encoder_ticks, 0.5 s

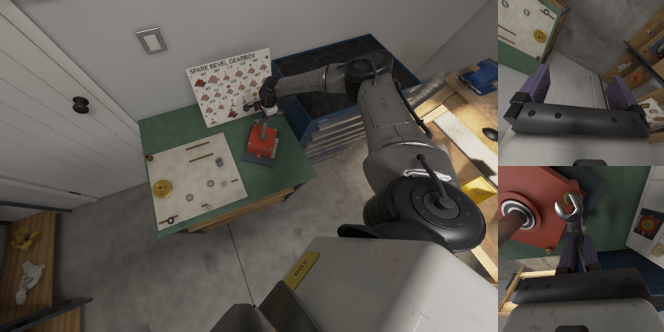R joints 76 59 -109 78 -92 58 -48, 517 -478 953, 0 -2 -100, 93 -36 0, 13. L joints -23 135 28 92 130 -87 21, 486 395 1433, 0 0 -100, 0 100 0, 94. Torso joints 583. Base. Head -45 68. Camera 200 -40 1627, 26 -26 -93, -71 -71 0
2915,2721,803,2934,1004,2713,1500,13,1785,3583,2370,3091,3533,1060,2286,94,583,0,0,2048,1537,2822

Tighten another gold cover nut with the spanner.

2973,2761,822,2995,1001,2785,1513,8,1785,3583,2370,3091,3533,1060,2286,94,583,0,0,2048,1537,2822
